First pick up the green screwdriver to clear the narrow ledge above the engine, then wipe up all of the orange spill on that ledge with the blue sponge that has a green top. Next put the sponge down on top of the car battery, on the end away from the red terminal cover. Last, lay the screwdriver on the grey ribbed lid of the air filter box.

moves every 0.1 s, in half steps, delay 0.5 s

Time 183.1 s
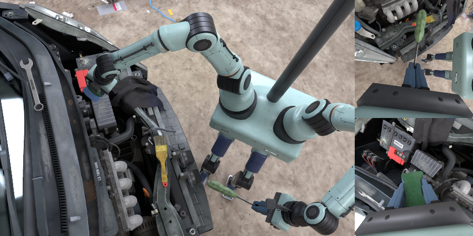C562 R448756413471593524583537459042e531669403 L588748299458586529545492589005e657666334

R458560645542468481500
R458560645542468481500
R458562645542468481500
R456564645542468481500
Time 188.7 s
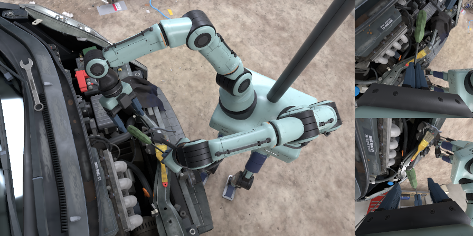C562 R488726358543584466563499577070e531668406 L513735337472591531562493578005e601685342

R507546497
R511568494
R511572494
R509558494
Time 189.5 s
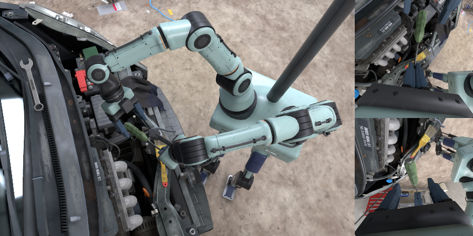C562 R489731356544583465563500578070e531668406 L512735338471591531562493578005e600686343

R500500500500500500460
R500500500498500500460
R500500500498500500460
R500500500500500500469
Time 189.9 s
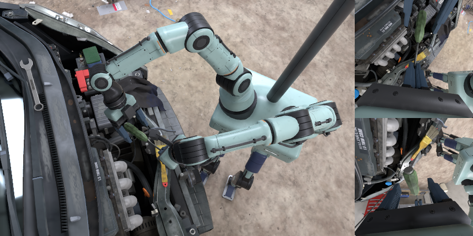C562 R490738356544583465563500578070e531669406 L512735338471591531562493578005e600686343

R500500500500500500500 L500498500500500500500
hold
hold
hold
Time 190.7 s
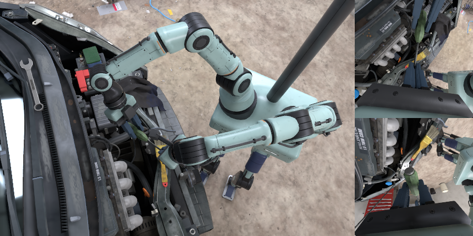C562 R490738356544582464563500577026e530669406 L512735338472591531562493578005e600686343

R497500504 L502500498
R478506520 L519496483
R458512541500502500500 L543492465500500500503
R438528572502506502500 L571490442
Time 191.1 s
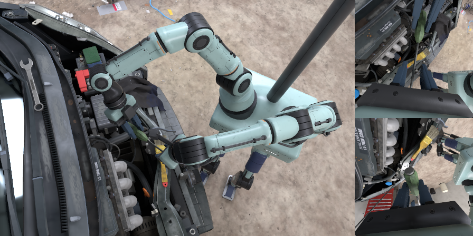C562 R490738356544582464563500577026e530669406 L512735338472591531562493578045e600686343

R432544598503512505500 L596492430500500500508
R435558616505518505500 L613498427
R441566626505522507500 L620506428500500500510
R446568631505524507500 L626516433
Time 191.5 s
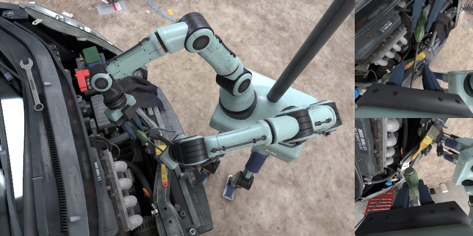C562 R490739356544582464563500578026e530669406 L513735338472591531562493578045e601685342

R448570631506526509500 L627524437500500498510e603464471
R446570631506526509500 L629528439
R446572631506526509500 L628530441500500498511
R448572631507526507500 L628530441
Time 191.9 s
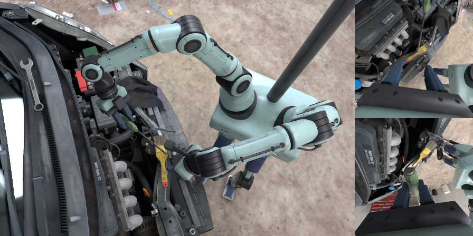C562 R479745371540584463568500574026e525673407 L527733327471591531562493578067e615677337

R446572633507526507500 L626530443500500500507
R445574628506526509500 L615528447
R442580620506526509500e448564527 L599524455
R437590603506526509500 L568516469
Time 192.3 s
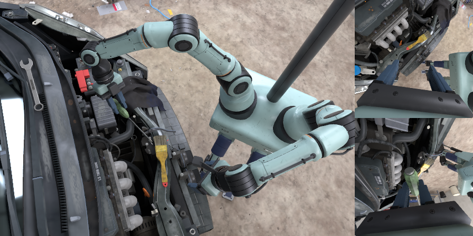C562 R471756390532586461577501564026e521677411 L546737318472591531562493578087e631671333

R433602580506526509500
R429610546506526509500
R428614518507524507500
R438610497505520507500
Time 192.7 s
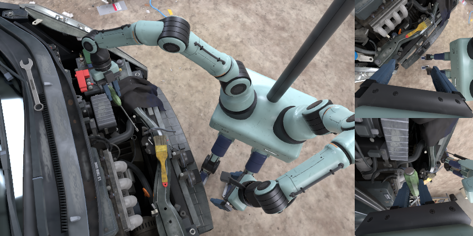C562 R464765407524588460584502555026e515682414 L563741310471591531562493578094e640669332

R449598489505516505500
R468578488
R483556493
R494532497
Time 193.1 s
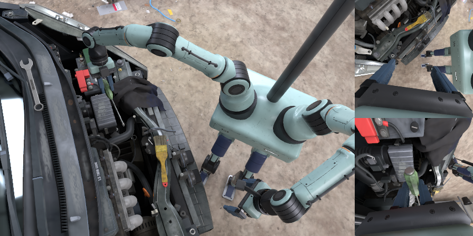C562 R452782422513591460591505541026e505697418 L571743306471591531562493578094e645668332

hold
hold
hold
R500504498500500500500
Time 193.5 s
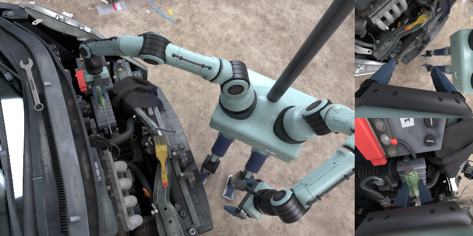C562 R445797420508592461594506534026e501707418 L572743306472591531562493578094e645668332

hold
R500504498500500500529
hold
hold
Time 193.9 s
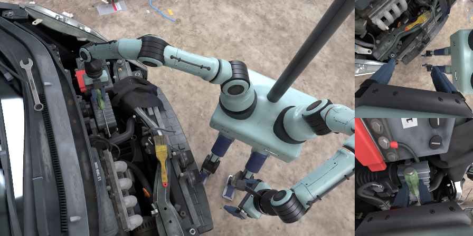C562 R444799420507592461594507534026e500708418 L572743306471591531562493578094e645668332

hold
R500496500
R499476504
R499452508
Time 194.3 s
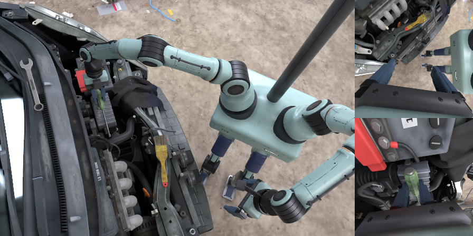C562 R444799420507592461594507533044e500708418 L572743306472591531562493578094e645668332

R503420515500500500503
R513398519500500500511
R530386526e537420498
R550382529500500500510e549408499
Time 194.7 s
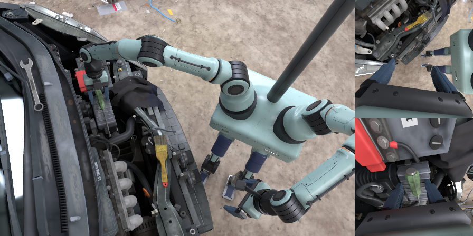C562 R444799420507592461594507534055e500708418 L572743306472591531562493578094e645668332

R569384533e561400499
R583386535500500500510
R591386536
R593390537498500500507
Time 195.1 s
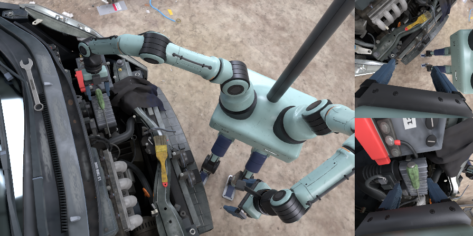C562 R445788422507592461594507533066e504700419 L572743306472591531562493578094e645668332

R584400533
R572416527
R549442519
hold
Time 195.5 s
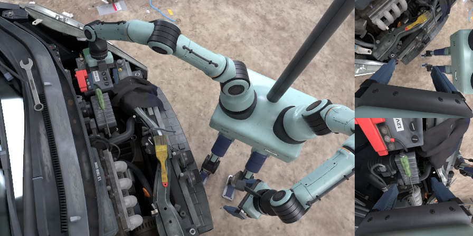C562 R455770427507592462594507533086e514684419 L572743306472591531562493578094e645668332

hold
hold
hold
hold
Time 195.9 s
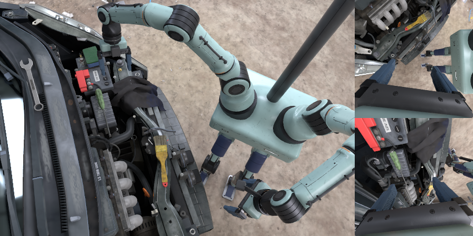C562 R466757432506592461594508533093e523675421 L572743306472591531562493578094e645668332

hold
hold
hold
hold
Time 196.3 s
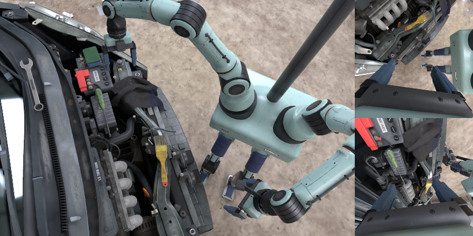C562 R470753433507592461594507533093e526672421 L572743306472591531562493578094e645668332

hold
hold
hold
hold
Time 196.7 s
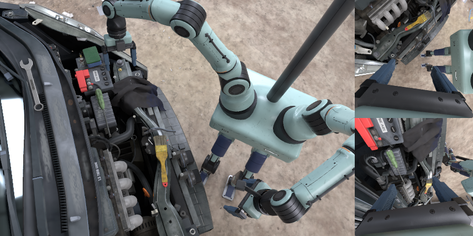C562 R470753433507592461594507533093e526672421 L572743306472591531562493578094e645668332

hold
hold
hold
hold
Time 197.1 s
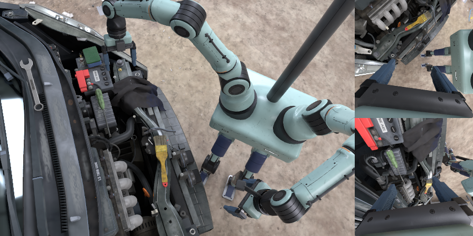C562 R470753433507592461594507533093e526672421 L572743306472591531562493578094e645668332

hold
hold
hold
hold
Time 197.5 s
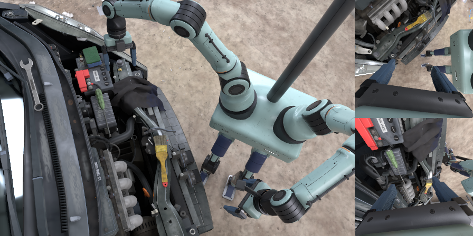C562 R470753433507592461594507533093e526672421 L572743306472591531562493578094e645668332

hold
hold
hold
hold
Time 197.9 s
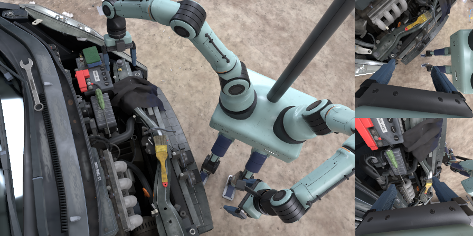C562 R470753433507592461594507533093e526672421 L572743306472591531562493578094e645668332

done
